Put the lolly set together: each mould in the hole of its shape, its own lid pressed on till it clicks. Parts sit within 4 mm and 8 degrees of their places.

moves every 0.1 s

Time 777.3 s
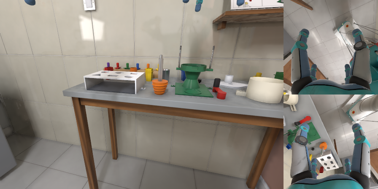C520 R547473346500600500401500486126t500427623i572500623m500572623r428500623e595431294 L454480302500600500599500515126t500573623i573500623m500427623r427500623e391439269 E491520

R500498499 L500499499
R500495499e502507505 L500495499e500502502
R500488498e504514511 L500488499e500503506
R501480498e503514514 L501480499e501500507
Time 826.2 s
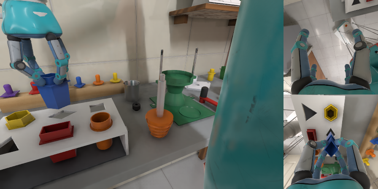C525 R454521317499600503538498593027t500481624i522500624m500522624r480500623e515447350 L415479244501600500556500583126t500573623i573500623m500427623r427500623e393450180 E444525

Ri488501495m501488495r510501496
Ri488501495m501488495r510501496
Ri488501495m501488495r510501496
Ri488501495m501488495r510501496
Ri488501495m501488495r510501496
Ri488501495m501488495r510501496
R501500500i488501495m501488495r510501496
R501508500i488501495m501488495r510501496e497501499
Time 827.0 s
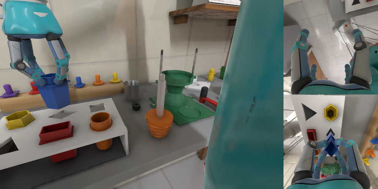C525 R454522317499600503538498593027t500481624i522500624m500522624r480500623e515447350 L415479244501600500556500583126t500573623i573500623m500427623r427500623e393450180 E444525

R501517500500501500500i488501495m501488495r510501496
R501523500i488501495m502488495r510502496
R501525500i488502495m502488495r510502496
R501522500i488502495m502488495r510502496
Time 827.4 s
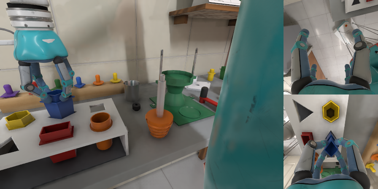C525 R455532317499600503538498592027t500481624i522500624m500522624r480500623e513452350 L415479244501600500556500583126t500573623i573500623m500427623r427500623e393450180 E444525

R500518500i488502495m502488495r510502496
R500514499i488502495m502488495r510502496
R500512499i487502495m502488495r509502496
R501511500i487502495m502488495r509502496
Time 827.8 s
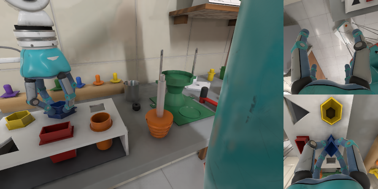C525 R454539317499600502538498592027t500482624i521500624m500522623r479500623e511456350 L415479244501600500556500583126t500573623i573500623m500427623r427500623e393450180 E444525

R501509500i488502495m502488495r510502496
R501505499i488502495m502488495r510502496
R501501499i488502495m502488495r510502496
Ri487502494m502487495r510502495
Rt500508497i486502494m502486494r512502495
Rt500506497i489501495m501489495r510501496
Rt500502499i496500499m500496499r503500499
Rt500499500i501500500m500501500r499500500
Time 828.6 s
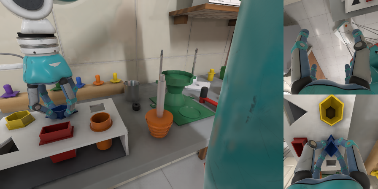C525 R454541317499600503538498592029t500480624i522500624m500522624r479500623e511457350 L415479244501600500556500583126t500573623i573500623m500427623r427500623e393450180 E444525

Rt500498500i502500500m500502500r498500500
Rt500497500i504500500m500504500r496500500
Rt500496500i505500500m500505500r495500500
Rt500490500i508500500m500508500r492500500
Ri506500500m500505500
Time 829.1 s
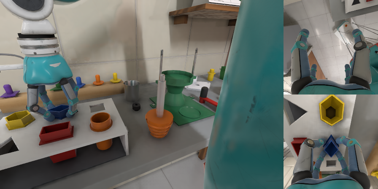C525 R455541317499600503538498592043t500473624i528500624m500529624r473500623e511457350 L415479244501600500556500583126t500573623i573500623m500427623r427500623e393450180 E444525

Rt500495500r496500500
Ri501500500
R500497500t500499500i501500500m500501500r498500500
R501487500
R503476501501499500500
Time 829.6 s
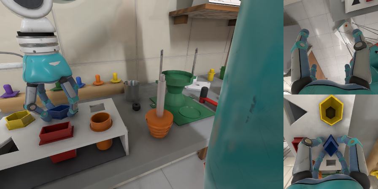C525 R454541317499600503538498592048t500469624i531500624m500531624r469500623e511456350 L415479244501600500556500583126t500573623i573500623m500427623r427500623e393450180 E444525

R516471507501496499500e519480504
R530470514501494499500
R540472519501493499500
R544473521501493499500
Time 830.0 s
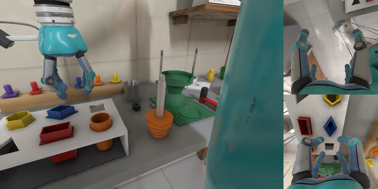C525 R465528322500600504531496595049t500469624i531500624m500531624r469500623e524449353 L415479244501600500556500583126t500573623i573500623m500427623r427500623e393450180 E444525

R545474521501494499500
R544475521501494499500
R544476522501494499500
R545476522501495498500
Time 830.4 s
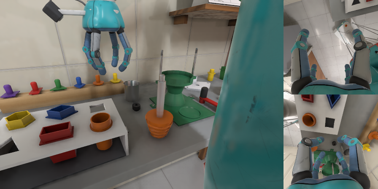C525 R484517331500600505522495597049t500469624i531500624m500531624r469500623e549445355 L415479244501600500556500583126t500573623i573500623m500427623r427500623e393450180 E444525

R546477522501495498500
R546478522501494498500
R547481522501494498500
R547483522500495498500
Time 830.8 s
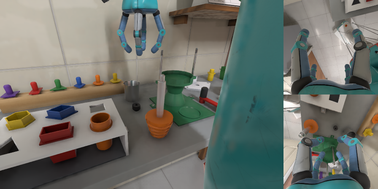C525 R504508341502600506514493599049t500469624i531500624m500531624r469500623e574446349 L415479244501600500556500583126t500573623i573500623m500427623r427500623e393450180 E444525

R548485522500495498500
R549488521501494498500
R550491521501494499500e545517471
R550493521500494499500e541519470
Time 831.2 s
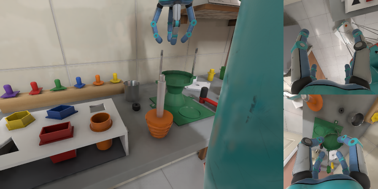C525 R525503350503600507505493600049t500469624i531500624m500531624r469500623e596451338 L415479244501600500556500583126t500573623i573500623m500427623r427500623e393450180 E444525

R550496520500494498500e536517469
R551498520501494498500e531515468
R551499520501494498500e527514468
R550501520500494499500e522512470
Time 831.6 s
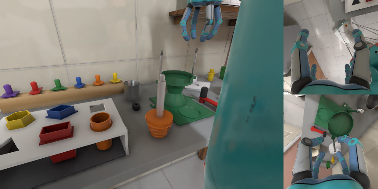C525 R544502357504600507498493600049t500469624i531500624m500531624r469500623e610458324 L415479244501600500556500583126t500573623i573500623m500427623r427500623e393450180 E444525

R550503521500494499500e518505471
R548504520500494498500e514498474
R538503515500495498500
R525502510501496499500
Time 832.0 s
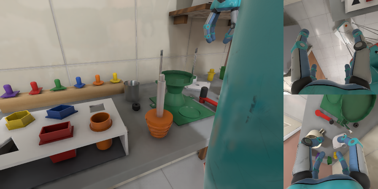C525 R567504366505600507488494599049t500469624i531500624m500531624r469500623e616459313 L415479244500600500556500583126t500573623i573500623m500427623r427500623e393450180 E444525

R519503508500497500500
R518503508500498500500e501485491
R518503508500498499500e496463489
R520504509500497499500e490452489
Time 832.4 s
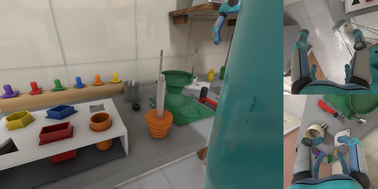C525 R574506369505600507485494599049t500469624i531500624m500531624r469500623e616452309 L415479244500600500556500583126t500573623i573500623m500427623r427500623e393450180 E444525

R522505512500496499500e489463493
R526506513500496500500e488471497
R529507513500496500500e485471499
R537510516501495499500e490483503
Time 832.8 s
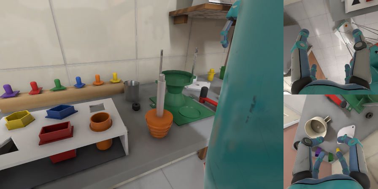C525 R586509375506600507479494598049t500469624i531500624m500531624r469500623e610437307 L415479244500600500556500583126t500573623i573500623m500427623r427500623e393450180 E444525

R543514521501494499500
R546517525501493500500
R545519525501493500500
R542520525502493499500
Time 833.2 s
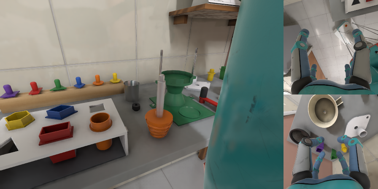C525 R605517385505599509470493595049t500469624i531500624m500531624r469500623e610440312 L415479244500600500556500583126t500573623i573500623m500427623r427500623e393450180 E444525

R541521526502493499500
R541522528503493500500
R539523527503493501500
R534520524503493501500
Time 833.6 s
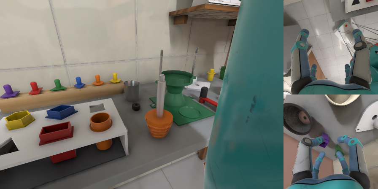C525 R622527396503599512460490591049t500469624i531500624m500531624r469500623e608449323 L415479244500600500556500583126t500573623i573500623m500427623r427500623e393450180 E444525

R529516521504493500500
R523510516504495499500e495523515
R516506510502497499500e498522507
R508503504501498500500e501515503
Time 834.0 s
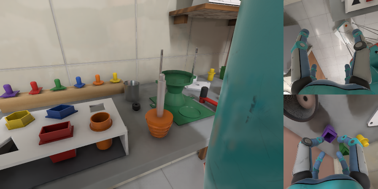C525 R632532404502599517453486587049t500469624i531500624m500531624r469500623e605459330 L415479244501600500556500583126t500573623i573500623m500427623r427500623e393450180 E444525

Re501505500
hold
hold
hold
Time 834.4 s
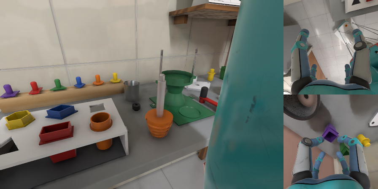C525 R632532404502598517452486587049t500469624i531500624m500531624r469500623e605460330 L415479244501600500556500583126t500573623i573500623m500427623r427500623e393450180 E444525

R501500499
R501505498500497500500e506514496
R500512497500494501500e508523492
R500517496500493502500e506524494
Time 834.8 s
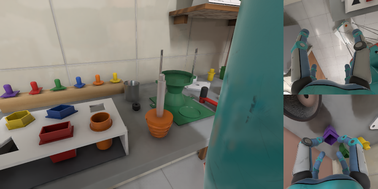C525 R632536403500598518447485584049t500469624i531500624m500531624r469500623e607465328 L415479244500600500556500583126t500573623i573500623m500427623r427500623e393450180 E444525

R501517496500493502500e504523496
R500515497500495501500e501522498 Le500500499
R500514498e500517498
R500508499e500510500
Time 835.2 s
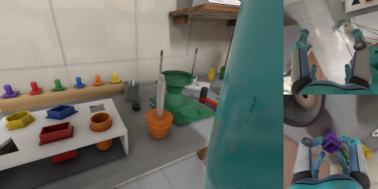C525 R632543402498598517443484581049t500469624i531500624m500531624r469500623e608474327 L415479244500600500556500583126t500573623i573500623m500427623r427500623e393450180 E444525

Re500503501
hold
Rt500506500i494500500m500495500r505500500
Rm500494500
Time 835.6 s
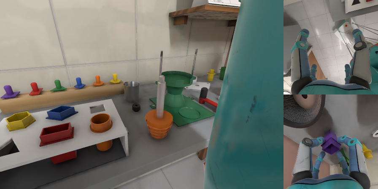C525 R632544402498598517443485581044t500472624i529500624m500529624r471500623e608475327 L415480244500600500556500583126t500573623i573500623m500427623r427500623e393450180 E444525

Rt500507500i493500500m500494500r505500500
Rt500507500i493500500m500494500r505500500
Rt500507500i493500500m500494500r505500500
Rt500502499i493500499m500498499r505500499
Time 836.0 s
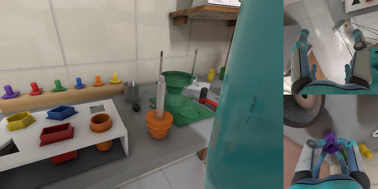C525 R632544402498598517443485581032t500479624i523500624m500525624r476500623e608475327 L415480244500600500556500583126t500573623i573500623m500427623r427500623e393450180 E444525

Ri499500499m500499499r506500500
Rt500502499i496500499m500497499r501500500
Rt500507498i491500497m500491497r506500498
Rt500510497i486500494m500486495r510500495
R501498500t500508497i487500495
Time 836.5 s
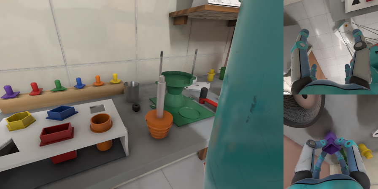C525 R632544402498598517443485581030t500480623i522500624m500524624r478500623e608475327 L415480244500600500556500583126t500573623i573500623m500427623r427500623e393450180 E444525

R501491500m500488496
R500482500
R500473499r509500497
R500467499
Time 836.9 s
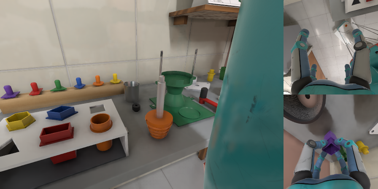C525 R632537402498598517443485581030t500480623i522500624m500523624r478500623e609472326 L415479244500600500556500583126t500573623i573500623m500427623r427500623e393450180 E444525

R500466499
R500469500501499501500
R500475500
R500481500500500500500
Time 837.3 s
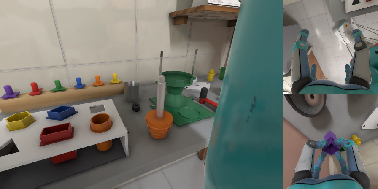C525 R632524402497598518442483580030t500480623i521500624m500523624r478500623e610466324 L415479244500600500556500583126t500573623i573500623m500427623r427500623e393450180 E444525

R501489500
hold
hold
hold
hold
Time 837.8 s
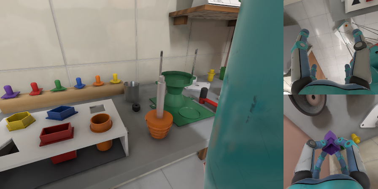C525 R632522402497598518443484580030t500480623i521500624m500523624r478500623e610465324 L415479244500600500556500583126t500573623i573500623m500427623r427500623e393450180 E444525

R497499500500496501500
R493500500500492502500
R489500499500487503500
R487499498501484504500
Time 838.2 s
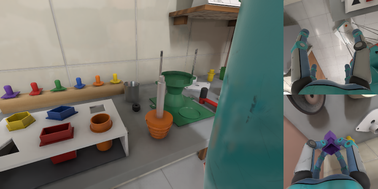C525 R628522402491598517432482571030t500480623i521500624m500523624r478500623e610465325 L415479244500600500556500583126t500573623i573500623m500427623r427500623e393450180 E444525

R485497498502483505500
R484497497502482505500
R484497496502482505500
R484496496503482505500
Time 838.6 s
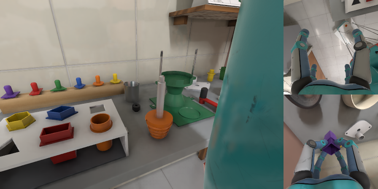C525 R621521401480597516418474551030t500480623i521500624m500523624r478500623e611467323 L415479244500600500556500583126t500573623i573500623m500427623r427500623e393450180 E444525

R484496496504482505500
R484496495504483505500
R484496494504483505500
R483496494504482505500t500508496i487500494r508500497
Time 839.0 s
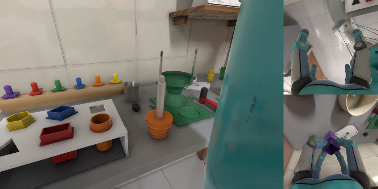C525 R614520399468594516410465526030t500480623i521500624m500523624r478500623e612469321 L415479244500600500556500583126t500573623i573500623m500427623r427500623e393450180 E444525

R484498494504482505500
R484498493504482504500
R484498492504483504500
R483498491504483504500
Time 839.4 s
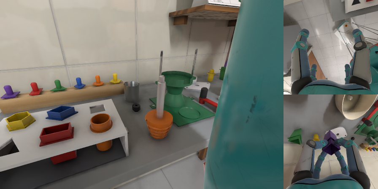C525 R606520396459591511409459499030t500480623i521500624m500523624r478500623e613472319 L415479244500600500556500583126t500573623i573500623m500427623r427500623e393450180 E444525

R482499491504482503500e503501495 Le501500500
R481499489504482502500e503495495
R480497486504482501500e505492492
R478495484504482501500e505491490 Le499501501
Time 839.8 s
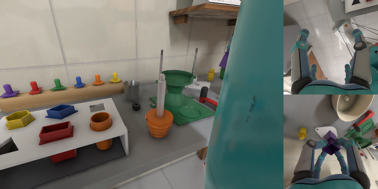C525 R597519391454589505414457472030t500480623i521500624m500523624r478500623e615471317 L415479244500600500556500583126t500573623i573500623m500427623r427500623e393450180 E444525

R475496482504482501500e505488488
R472496479503483500500e504483489
R469492477503483499500e503475489
R468491474503482498500t500508497m499488495e501472489
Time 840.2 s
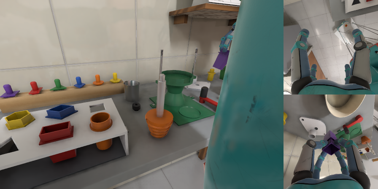C525 R585516381455589498424460449030t500480623i521500624m500523624r478500623e617462312 L415479244500600500556500583126t500573623i573500623m500427623r427500623e393450180 E444525

R465490471502482497500e500476490
R462490470502483497500e499480492
R460490470502483496500e498483494
R459490469502483495500e497487499
